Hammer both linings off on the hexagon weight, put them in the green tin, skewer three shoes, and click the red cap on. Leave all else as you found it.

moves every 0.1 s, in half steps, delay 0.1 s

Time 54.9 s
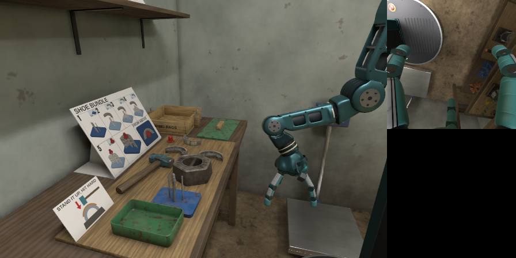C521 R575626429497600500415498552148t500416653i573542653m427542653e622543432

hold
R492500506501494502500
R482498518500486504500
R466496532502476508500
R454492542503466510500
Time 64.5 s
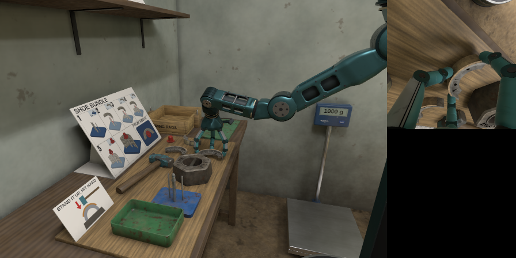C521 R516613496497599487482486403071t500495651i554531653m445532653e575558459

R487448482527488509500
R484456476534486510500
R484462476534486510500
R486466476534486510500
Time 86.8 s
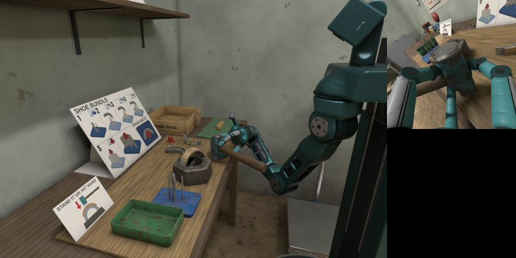C521 R524605480421517441478582553038t500481650i532518652m477513652e588641470

Rt501524487i455478471m539486476
Rt501524487i455478471m539486476
Rt501524487i455478471m539486476
R502494499i455478471m539486476
Ri455478471m539486476
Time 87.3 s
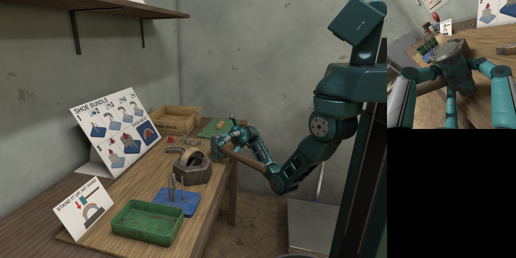C521 R524605480421517441478581553038t500481650i532518652m477513652e588641470

Rt501523487i455478471m539486476
Rt501523487i455478471m539486476
Rt501523487i455478471m539487476
Rt501523487i455478471m539487476
R504500498502500499500t501523487i455478471m539487476
R505510496504502498500t501523487i455478470m539487476
R502514495i454478470m539487476
R501514497t501523488i454478471m539487477
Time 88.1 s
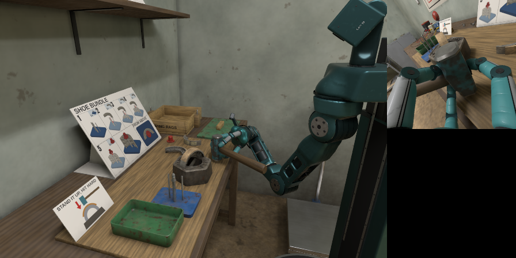C521 R524606479421519441479581555038t500481650i532518652m477513652e589641469

R502508499t501523488i454479471m539487477
Rt501523488i454479471m539487477
Rt501523488i454479471m539487477
R501500497501500497500i454479470m539487476
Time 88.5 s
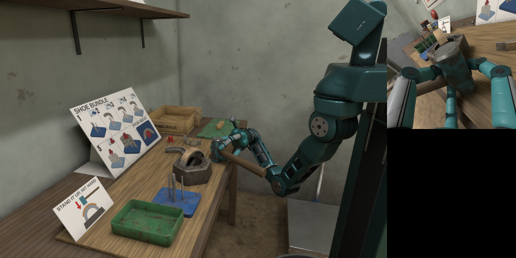C521 R524608479421518442479581555038t500480651i532518652m477513652e589642468

Ri454479470m539488476
Rt501523488i454479471m539488477
R502500499500500500500t500487500i494498498m499503498
Rt500485499i516509501m490506499
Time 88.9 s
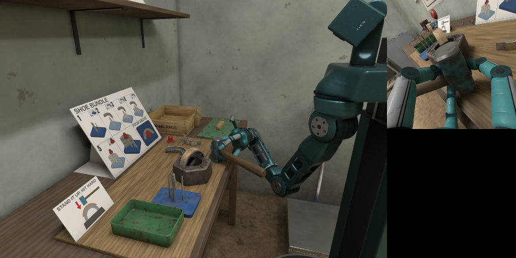C521 R524608479421519442479581555039t500480651i532518652m477513652e589642468

Rt500486498i517510501m491505498
Rt500485499i518510500m490506498
R500502500t500494502i507504499m492505501
Rt500498503i498499499m497502502
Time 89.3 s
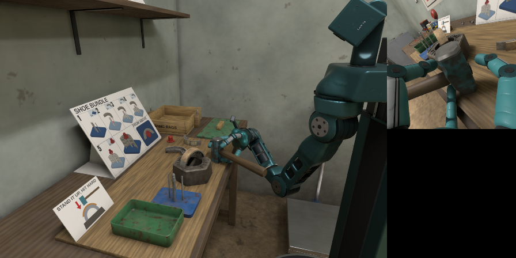C521 R524608479421519442479581555072t500461649i549528653m467519650e589642468

Ri494497500
Rm503498503
hold
Rm501499501
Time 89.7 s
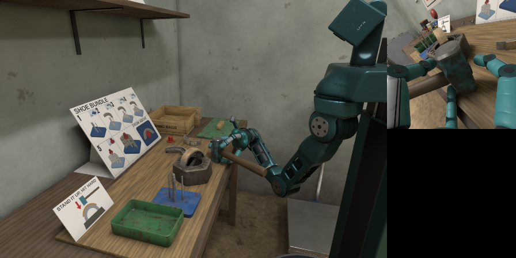C521 R524609479421519442479581555070t500462652i545526653m466520653e589642468

hold
Rm500500499
hold
hold
hold
R498502501
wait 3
R514494511
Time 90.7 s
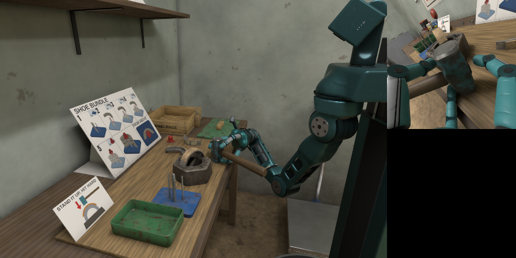C521 R524609479421519442479581555068t500462652i544525653m467519653e589642468

R531488523
R544480532
R548476535
R541476529
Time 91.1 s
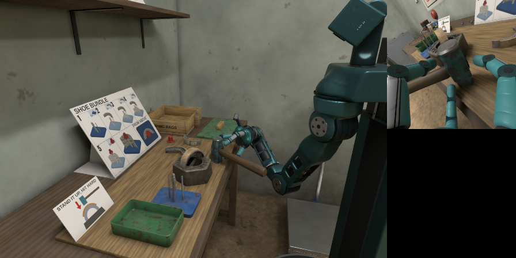C521 R529607483421519442479581555068t500462652i544525653m467519653e591641471

R528480522
R514488511
hold
R500500500
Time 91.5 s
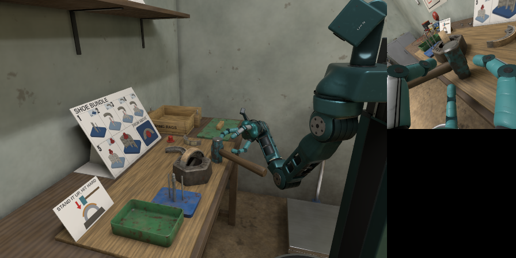C521 R536603488421519442479581555068t500462652i544525653m467519653e593638475

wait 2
B494500500
B483500500
B471500500
B460500500
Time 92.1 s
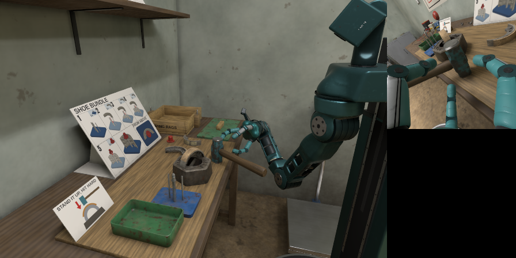C521 R538603488421520442480581555068t500462652i544525653m467519653e596638475

B451500500
B443500500
B438500500
B435500500
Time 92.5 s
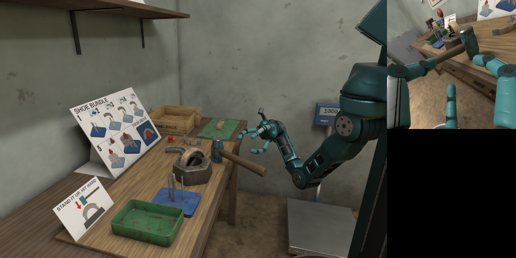C521 R559603487421519442479581555068t500462652i544525653m467519653e616638474

B434500499
B434500499
B438500500
B445500500
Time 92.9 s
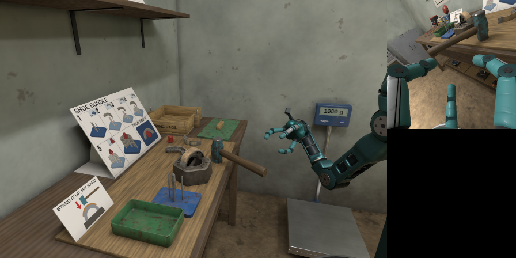C521 R584603486421519442479581555068t500462652i544525653m467519653e644638473

B453500500
B462500500
B472500500
B485500500
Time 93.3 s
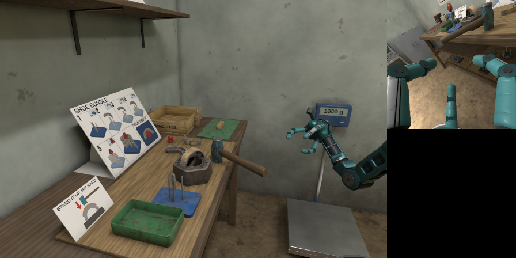C521 R608603485421519442479581555068t500462652i544525653m467519653e665638472

hold
hold
hold
hold
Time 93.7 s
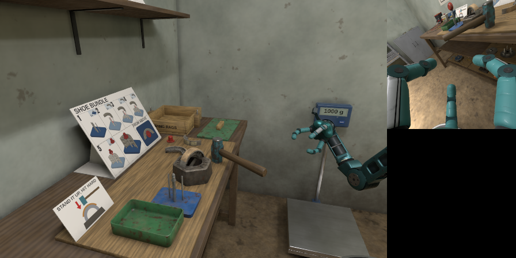C521 R612603484421519442479581555068t500462652i544525653m467519653e669638472

hold
hold
hold
R483498488502506495500t500491501i497498500m492504500
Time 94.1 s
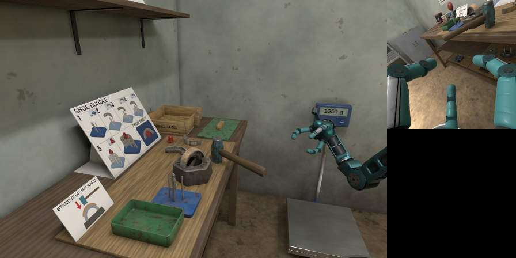C521 R612603484421519442479581555068t500462652i544525653m467519653e669638472

R463496473504510489500t500486501i501501500m487507500
R444496458507516483500t500482500i507504500m484509500
R431496449509520478500t500483500i512507500m485509500
R423494446509524478500
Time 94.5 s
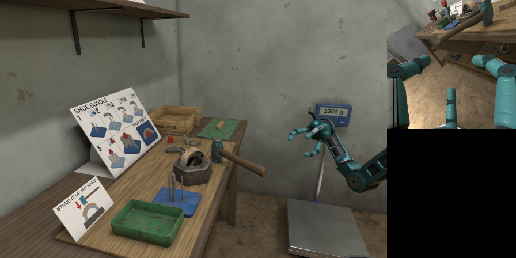C521 R605602480419527448489580559087t500448653i545526653m456525653e667640469

R422494444509524478500t500495500
R422494444508524476500
R421494442509524478500
R421496442508524479500
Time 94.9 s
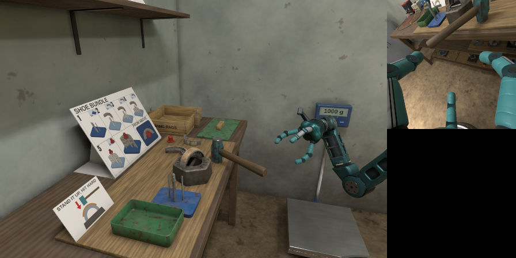C521 R588602468418545465514576564108t500437653i554531653m446531653e659640464

R421496442508526479500
R423494441509526478500
R428494443508524480500
R443496454506520486500
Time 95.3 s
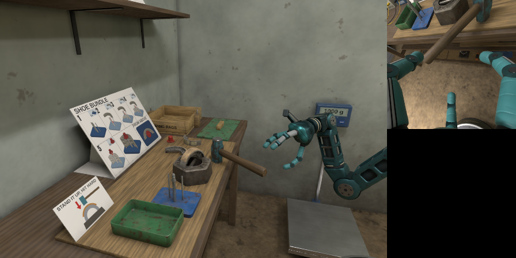C521 R571601457422560483538567564109t500438653i555532653m446531653e645638458

R458496469504514489500
R479498484504508494500
hold
R500500500500500500500
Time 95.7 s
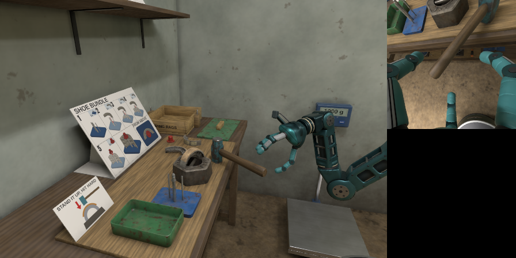C521 R562601450426567493550561561109t500438653i555532653m446531653e635634453

hold
R497502499
R484516499
R471528499
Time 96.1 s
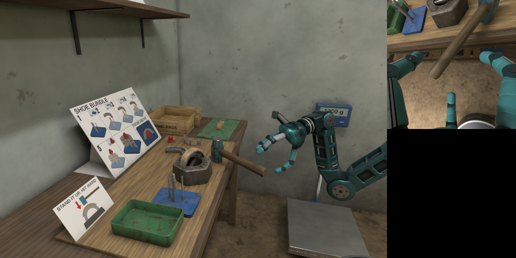C521 R562601450426567493550561561109t500438653i555532653m446531653e635634452

R459538498
R454542496
R452544497
R454544496
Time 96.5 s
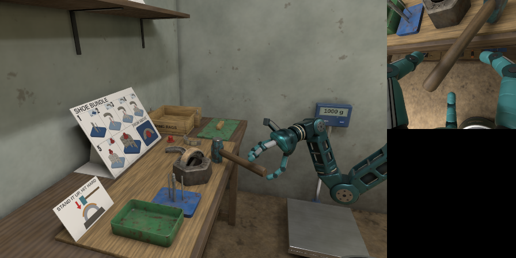C521 R554608449426567493550561561109t500438653i555532653m446531653e637636449

R454544496
R454542496
R459538498
R468530498
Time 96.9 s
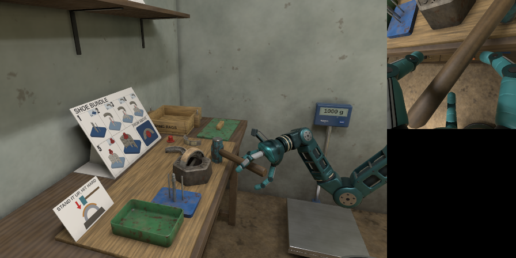C521 R543618448426567493550561562109t500438653i555532653m446531653e637637446

R482518500
hold
hold
hold
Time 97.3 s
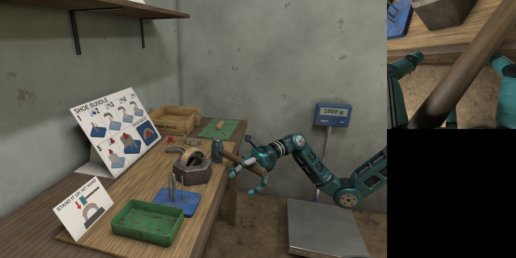C521 R539622448426567493550561561109t500438653i555532653m446531653e637637445

Rt500512500i490494500m509495500
Rt500527500i481489500m519489499
Rt500518504i489494504m519489500
Rt500527497i480489497m514492500
Rt500535486i481489496
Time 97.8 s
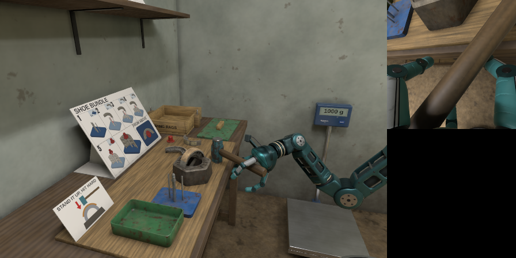C521 R539622448426567493550561561072t500459654i541524654m461522653e637638445

Rt500534484i481489495
Rt500528483i482489493
Rt500521486i482490491
Rt500519487i483490490
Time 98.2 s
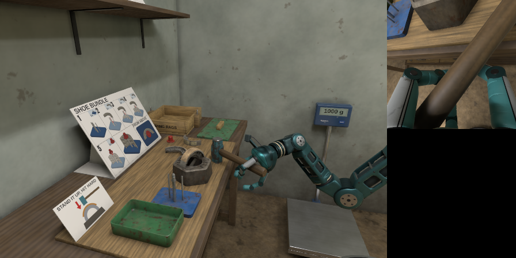C521 R539622448426567493550561561024t500498639i519511649m468518653e637638445

Rt500517487i484491489
Rt500515487i485491487
Rt500514481i486492486
Rt500514474i487492486
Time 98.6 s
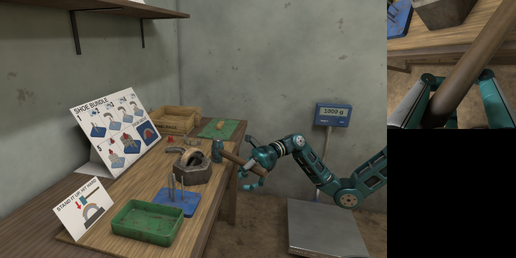C521 R539622448426567493550561561023t500521622i501501638m468518653e637638445

Rt500509484m509495502
Rt500502492i489493485m516491496
Rt500496500i489494484m519489493
Rt500492506i490494484m518489492
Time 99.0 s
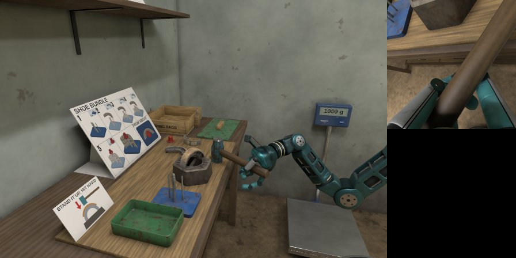C521 R539622448426567493550561561030t500532603i492495627m475514653e637638445

R499496498t500491507i490494484m517490490
Rt500491506i491495483m516491488
Rt500491506i491495484m515491488
Rt500491505m514492486
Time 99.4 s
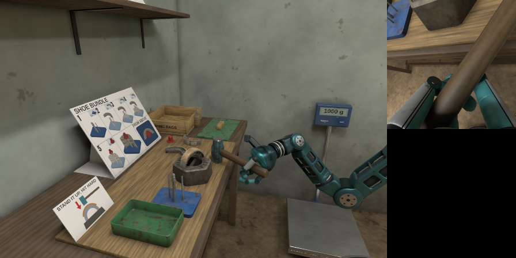C521 R539622448427568493551561561012t500527600i489493623m498501641e637637445

Rt500493506i492495485m514492486
Rt500499507i492495485m513492485
Rt500504508i492495485m513492485
Rt500505508i492495485
Rt500504508i492495484
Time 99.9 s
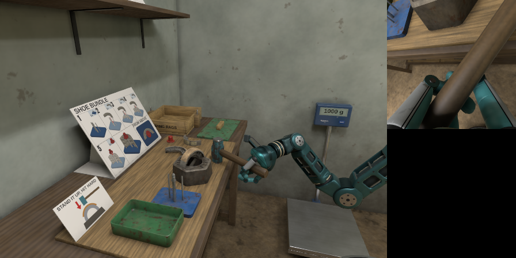C521 R539622448427568492550561561013t500526599i487493620m503498637e637637445

R503498501503500501500t500504510
Rt500503510
Rt500500507
Rt500496504m513492485
R500486500t500492504
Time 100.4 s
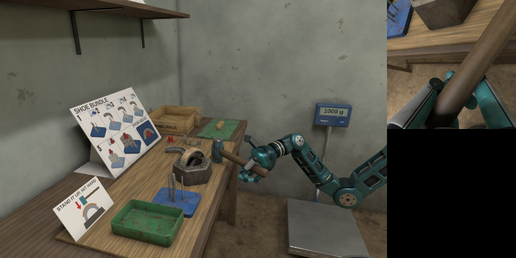C521 R539622448427568492550561561016t500531604i488493621m503498638e637637445

R502466499t500490506
R501444497t500500504
R499430498t500501505
R498420496t500502507
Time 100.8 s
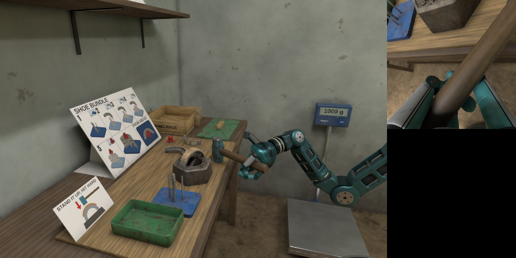C521 R539618448428569491551562560013t500527600i487493621m503498638e634635446

R498414492510498506500t500501507
R494412487513496509500t500501508
R490410483513496509500
R487412482511496508500
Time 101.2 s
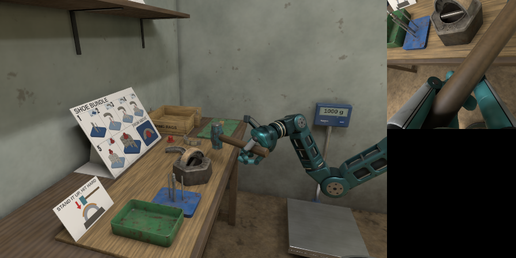C521 R537601447427567491549562561015t500529602i488493621m503498638e624627449

R486410480510494506500
R480420472510492506500
R468432457511490508500
R458456445510488511500
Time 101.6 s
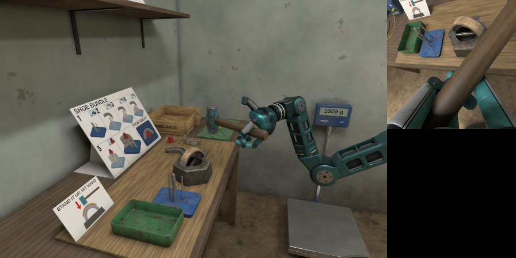C521 R533584442426566489546562564015t500530603i488493621m503498638e614615450

R450478437508486512500
R453494443507486510500
R461498452509488509500
R475496467509492509500
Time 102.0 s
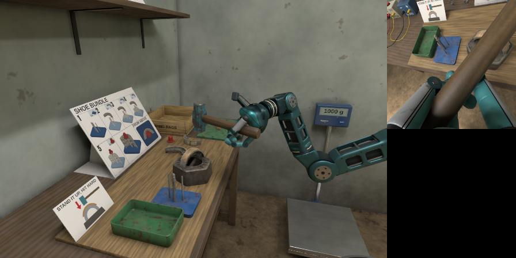C521 R522580429425564482537563569015t500530605i488493621m503498638e608609444

hold
R502492499
hold
hold
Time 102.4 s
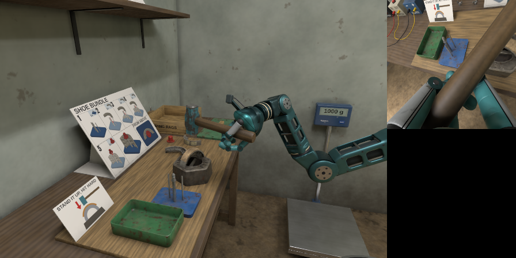C521 R519580425425563480534563570015t500529603i488493621m503498638e607608442

hold
R504492500508500507500
R506490499
hold
hold
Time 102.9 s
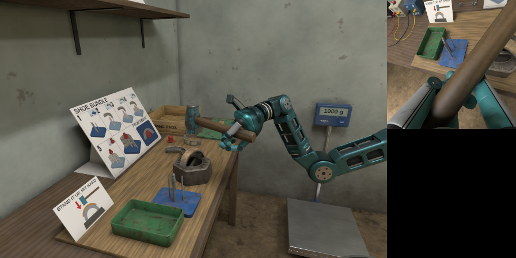C521 R519580425425563480533563570015t500530604i488493621m503498638e607608442

R504492500
hold
R503486501508500507500
R496456506514500515500
R489420514523500525500
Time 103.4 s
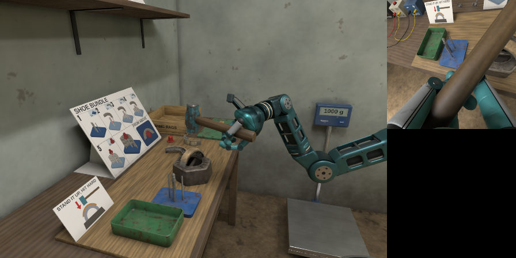C521 R518579425424562480533563571015t500530603i488493621m503498638e607608442

R486400518528500531500
R486402518530500530500
R485404516527500529500
R485410516526500527500
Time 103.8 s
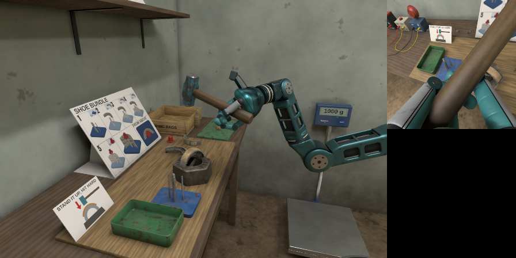C521 R514560429415551488523556580015t500530604i488493621m503498638e602598443

R494440510518500520500
R504488503509500509500
R517578490490500485500
R527666478469502459500
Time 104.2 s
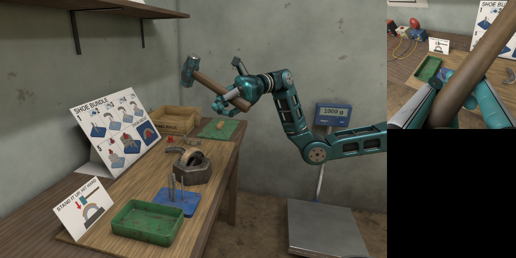C521 R513553431411545491519553583015t500530603i488493621m503498638e600592444

R528754475447500435500t500499502m513492485
R523762482443500432500t500496500
R512570497488500484500t500494502
R500360504536500538500t500494502m513492485
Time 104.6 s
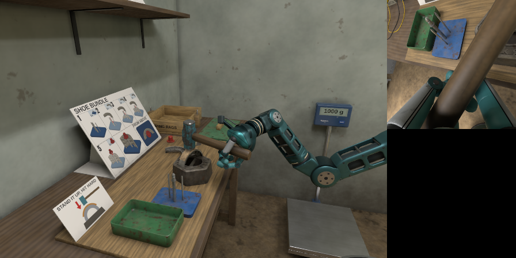C521 R518600426436571470545566561015t500529599i487493620m504498638e611613443

R498350501537500540500t500498505
R504434500516502519500t500501506
R509510500t500502508m513492484
Rt500502508
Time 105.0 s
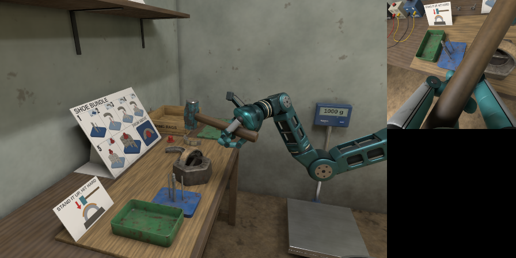C521 R518580426425563481534562571016t500528599i487493619m505497637e606606442

Ri492495484
Rt500500505m513492485
hold
hold
